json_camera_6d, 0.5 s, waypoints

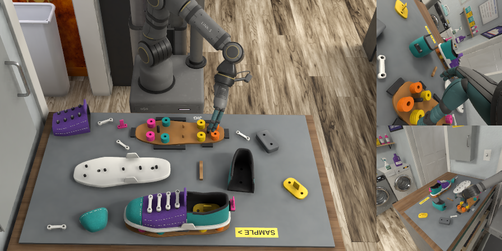R 82 -24 1415, -30 66 69, -14 68 -71, 81, tips 13 -18 100, 18 92 102, 3 93 103. Base. Camera 1997, 1 -67 -75
{"arm": {"position": [0.082, -0.024, 1.415], "rotation": [0.944, 0.311, 0.111, -0.141, 0.685, -0.715], "gripper": 0.081, "thumb": [0.013, -0.018, 0.100], "index": [0.018, 0.092, 0.102], "middle": [0.003, 0.093, 0.103]}, "base": [0.000, 0.000, 0.000]}

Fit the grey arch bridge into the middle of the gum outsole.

{"arm": {"position": [0.265, 0.035, 1.436], "rotation": [0.866, -0.123, 0.484, 0.431, 0.674, -0.600], "gripper": 0.081, "thumb": [0.013, -0.014, 0.101], "index": [0.018, 0.093, 0.102], "middle": [0.003, 0.094, 0.103]}, "base": [0.000, 0.000, 0.000]}
